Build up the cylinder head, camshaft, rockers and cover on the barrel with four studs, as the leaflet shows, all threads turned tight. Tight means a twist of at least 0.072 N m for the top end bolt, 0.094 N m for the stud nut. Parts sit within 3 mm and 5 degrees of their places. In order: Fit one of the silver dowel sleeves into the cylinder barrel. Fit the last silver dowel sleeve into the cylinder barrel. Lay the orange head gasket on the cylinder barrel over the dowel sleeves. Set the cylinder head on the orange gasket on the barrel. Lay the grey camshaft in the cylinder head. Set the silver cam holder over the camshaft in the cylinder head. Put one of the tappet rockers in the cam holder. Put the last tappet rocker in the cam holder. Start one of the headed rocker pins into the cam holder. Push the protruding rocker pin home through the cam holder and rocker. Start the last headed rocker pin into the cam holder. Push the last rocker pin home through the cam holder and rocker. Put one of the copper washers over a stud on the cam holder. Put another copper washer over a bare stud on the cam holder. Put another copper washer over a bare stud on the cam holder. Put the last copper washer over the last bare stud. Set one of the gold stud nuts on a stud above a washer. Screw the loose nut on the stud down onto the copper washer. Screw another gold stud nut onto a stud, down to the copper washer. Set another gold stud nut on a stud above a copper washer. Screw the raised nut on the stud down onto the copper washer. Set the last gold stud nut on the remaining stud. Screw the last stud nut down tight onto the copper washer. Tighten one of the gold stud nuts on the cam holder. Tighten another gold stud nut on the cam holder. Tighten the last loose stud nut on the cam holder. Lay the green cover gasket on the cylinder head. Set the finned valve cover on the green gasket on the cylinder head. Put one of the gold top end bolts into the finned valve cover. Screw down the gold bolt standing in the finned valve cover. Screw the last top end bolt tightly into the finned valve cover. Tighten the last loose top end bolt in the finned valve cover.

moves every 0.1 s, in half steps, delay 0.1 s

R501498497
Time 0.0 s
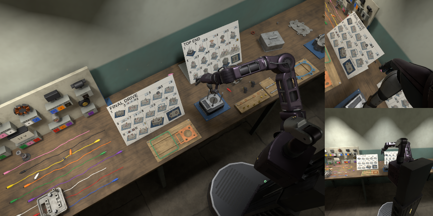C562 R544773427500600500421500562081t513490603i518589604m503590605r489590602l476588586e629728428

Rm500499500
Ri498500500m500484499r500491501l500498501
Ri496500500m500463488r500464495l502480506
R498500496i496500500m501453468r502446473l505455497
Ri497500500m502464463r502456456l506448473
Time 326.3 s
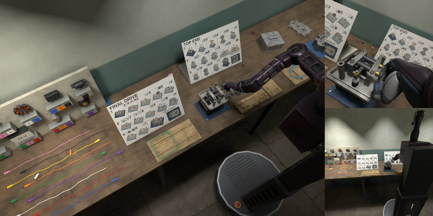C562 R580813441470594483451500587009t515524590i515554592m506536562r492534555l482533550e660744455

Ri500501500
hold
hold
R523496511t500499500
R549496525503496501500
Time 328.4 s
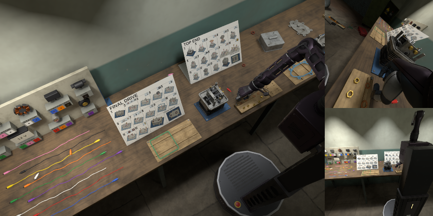C562 R610834442499600499403499474010t515523590i515556592m506536562r492534555l482533550e672738457

R501498497500498500500
hold
hold
hold
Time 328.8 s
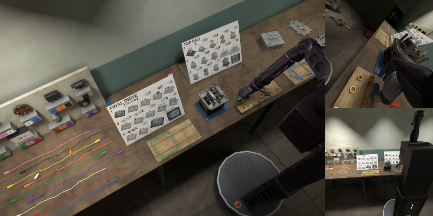C562 R611835441499600500405499470010t515523590i515556592m506536562r492534555l482533550e672738457

hold
hold
R499500498
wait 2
Re508506498
Re511508499
Re513508498
Re515512499
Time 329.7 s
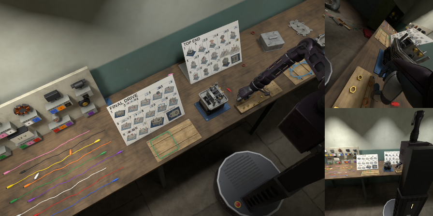C562 R611835441499600501405499470010t515523590i515556592m506536562r492534555l482533550e672738457

Re521518496
hold
R500500496e538530494
Re549542491
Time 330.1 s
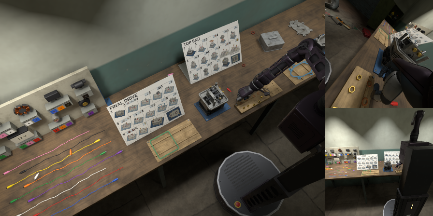C562 R611835442499600501404499471010t515523590i515556592m506536562r492534555l482533550e673739457

Re555552485
Re554556479
Re550558474
Re544564468
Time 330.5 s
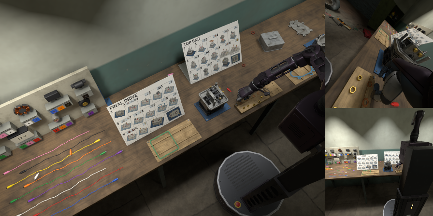C562 R611835441499600500405500470010t515523590i515556592m506536562r492534555l482533550e684749454

Re534548474
hold
hold
hold
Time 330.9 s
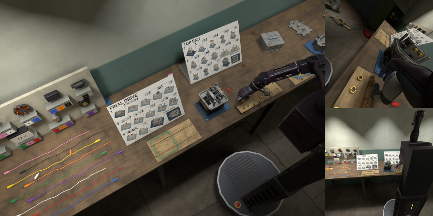C562 R611835441500600500405500470010t515523590i515556592m506536562r492534555l482533550e690759449

R497520499500502500500
R496540497
R498536496499502498500
R499522498
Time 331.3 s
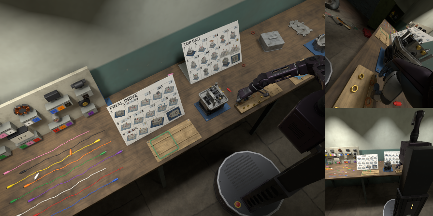C562 R611839441499600500404500471010t515523590i515556592m506536562r492534555l482533550e689761448

R499516498
R499514498
R499508498
hold
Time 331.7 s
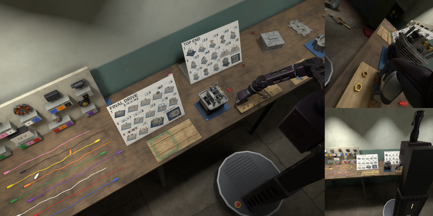C562 R611844441500600500404500471010t515523590i515556592m506536562r492534555l482533550e687763447

hold
Rt500505500i500495500
hold
R501500497
Ri501496500
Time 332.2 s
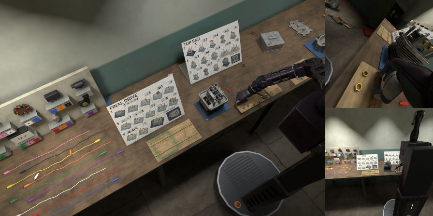C562 R611844441500600500404500471005t515527590i515552591m506536562r492534555l482533550e687763447

Rt500499500
Rt500499499i500498499
Rt500502498i500497498m500500497r500500497l500500498
hold
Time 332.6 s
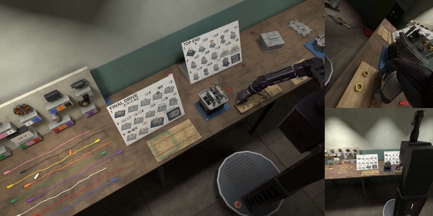C562 R611844441500600500404500471004t514527591i515550591m506536562r492534555l482533550e687763447

Rt501505498i501496499
R498500496m500500497r500500498l501500498
Rr500500498
Rm500500497r500500498l500500498
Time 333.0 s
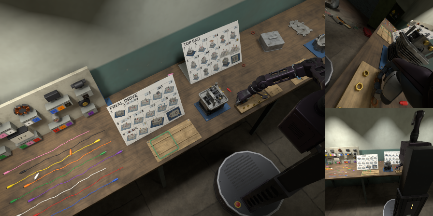C562 R611844441500600500404500471004t515526590i516549591m506536559r492534552l482533548e687763447

R499500498m500500497r500500498l500500498
hold
R497490499
R493470499m500501499r499501499l500501499
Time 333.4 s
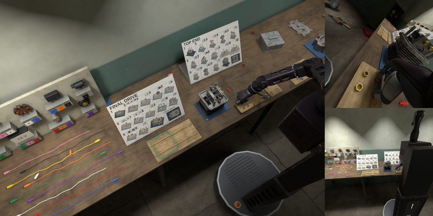C562 R611844441500600500404500471004t515526590i516549591m506537555r492534550l482533545e687763447

R484444499
R472420498
R464408500501500502500
R462402499
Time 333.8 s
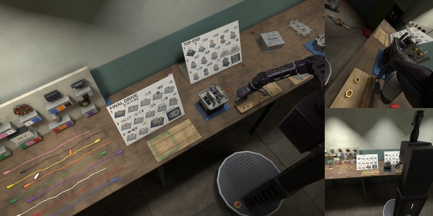C562 R608833441500600500404500471004t515527590i516549592m506537554r491535549l482534544e688759450

R462404499
R457404499
R448412500e463454519
R433424501498500501500
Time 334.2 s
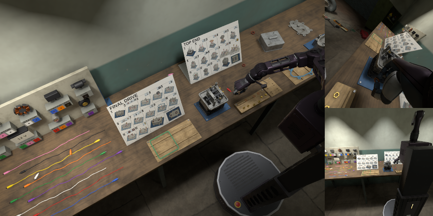C562 R599812442499600500404499471004t515527590i516549592m506537554r491535549l482534544e685750454

R418442502
R405462504499500503500
R401480504
R398496503
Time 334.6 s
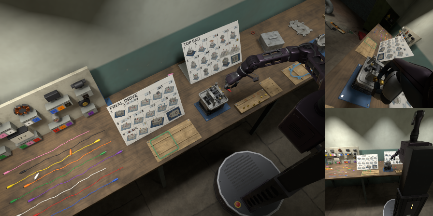C562 R582799443499600499404498471004t515527590i516549592m506537554r491535549l482534544e670745456

R398510503502500504500
R403528503
R427530502501500502500
R463516499
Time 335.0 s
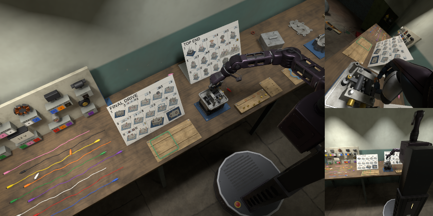C562 R560801444497600499404497471004t515527590i516549592m506537554r491535549l482534544e649748450

hold
hold
hold
hold
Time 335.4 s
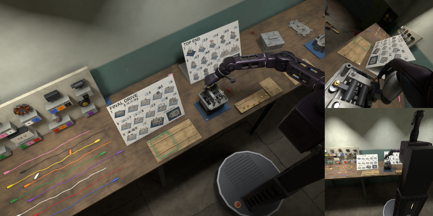C562 R556803444497600499404497471004t515527590i516549592m506537554r491535549l482534544e644749448

R499502498
R500502500
hold
hold
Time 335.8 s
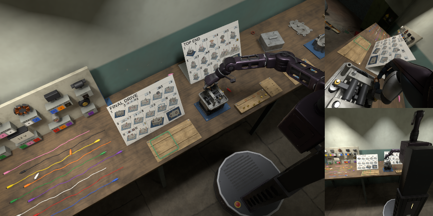C562 R556803444497600499404497471004t515527590i516549592m506537554r491535549l482534544e644749448

hold
R498504496497500499500
R496510497495498498500t501504499i500495497r500501499l500501499
hold
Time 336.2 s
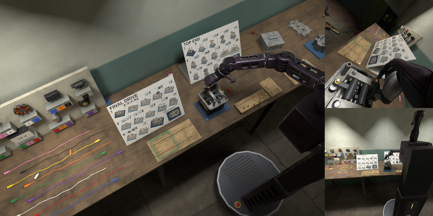C562 R556804444497600498404497471004t515527590i516549592m506537554r491535549l482534544e644750447

hold
hold
hold
hold
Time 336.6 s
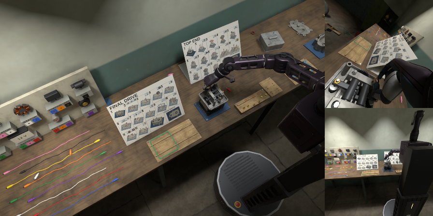C562 R556805444498600497405497470005t515526591i515549591m506537554r491536548l482535543e643750447

hold
R501498497
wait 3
R499502498
R499506498502502499500
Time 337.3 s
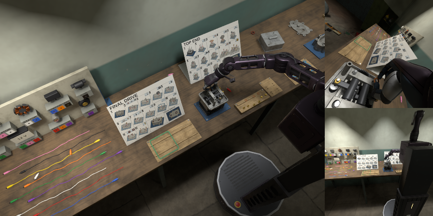C562 R556804444498600497405497470005t515526591i515549591m506537554r491536548l482535543e643750447

R499510498
R501510497499500498500
R501506497499500498500
hold
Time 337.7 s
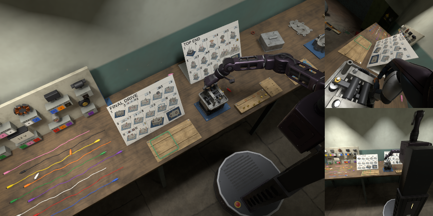C562 R556806445498600497404498471005t515526591i515549591m506537554r491536548l482535543e642751446

hold
R501500497i500497499
Rt500502499i500499499
Rt500499500i500501500
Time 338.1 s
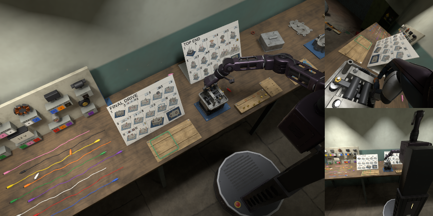C562 R556807445499600497404498471005t515526591i515549591m506537554r491536548l482535543e642751446

Rt500497500i500503500
Rt500495500i500504500
Rt499497500i499505500m500499502r500500501l500500501
Rm500499505r500498503l500500503
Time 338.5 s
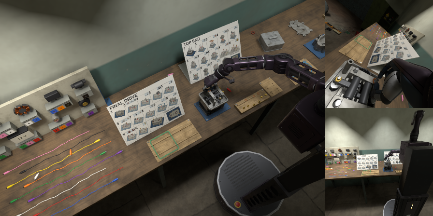C562 R556807445499600497404498471008t515524591i515552591m506537554r491536548l482535543e642751446

Rm500499506l500498504
Rm500500505r500498503l500499502
Rm500500503r500499503l500500501
R498498496m500500502r500500502l501500501
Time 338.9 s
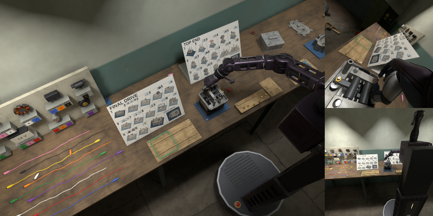C562 R556807445499600497404498471010t514523591i515555591m506536560r492534551l481533547e642751446

R501482497r500500502
R504460498l500500501e507472514
R535460498500498500500r500500502l500500501
R579476500502496499500l500500501
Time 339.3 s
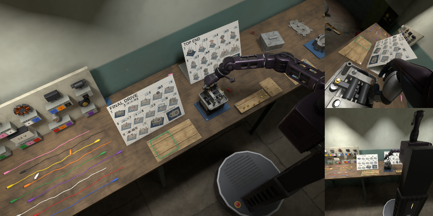C562 R556803445499600497404498471010t514523591i514555591m506536562r492533554l482534548e643749447

R609494503502494499500l500500501
R618506502502492499500
R614524500502492499500e607504515
R607542499501494497500l501499501e599508505
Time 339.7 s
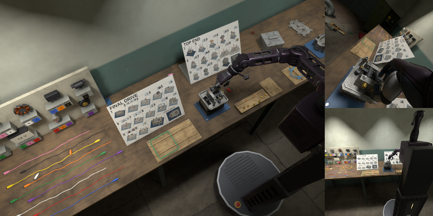C562 R577801445499600499405499467011t514523591i514555591m506536562r492533555l482534549e664747454

R600560498499494498500e589520495
R589572499499494498500
R583582500502494499500
R580586502502494499500
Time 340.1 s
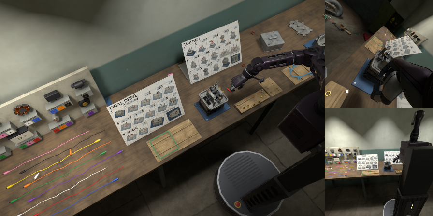C562 R599813446500600499407499463010t514523591i514555591m506536562r492533555l482533550e683751454

R579586500502494499500
R579586500501496497500
R555560499
R521524498
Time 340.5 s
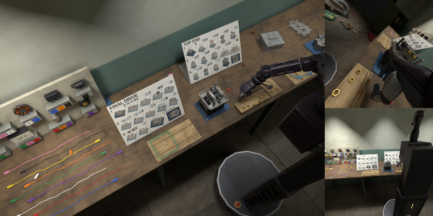C562 R616831446500600500409500459010t514523591i514555591m506536562r492533555l482533550e695758448

R502504499
hold
hold
R497514499501498502500
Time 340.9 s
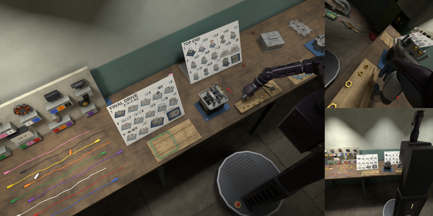C562 R619835446501600500409500459010t514523591i514555591m506536562r492533555l482533550e696759447

R497536499
R497538499
R497526499
R499518498
